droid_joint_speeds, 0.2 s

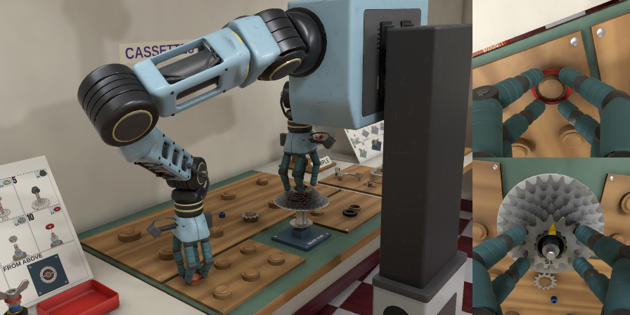R joints 68 31 -104 137 58 -87 13, 235 -59 142, -1 0 -100, -10 100 0, 46, tips 18 -32 131, 19 31 131, -19 31 131, -19 -31 131. L joints 54 73 -106 125 -134 58 47, 282 271 26, 0 0 -100, 94 -34 0, 14, tips 20 15 130, 19 -15 131, -19 -14 131, -19 15 131. Torso joints 863. Base. Camera -427 887 530, 66 -71 -27, -74 -67 -4

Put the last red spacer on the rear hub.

[0.01, 0.00, 0.01, 0.01, 0.02, -0.01, 0.01, 0.57, 0.000, 0.000, 0.000, 0.000, 0.000, 0.000, 0.000, 0.000, 0.000, 0.000, 0.000, 0.000, 0.00, 0.00, 0.00, 0.00, 0.00, 0.00, 0.00, 1.00, 0.000, 0.000, 0.000, 0.000, 0.000, 0.000, 0.000, 0.000, 0.000, 0.000, 0.000, 0.000, 0.000, 0.000, 0.000, 0.00]
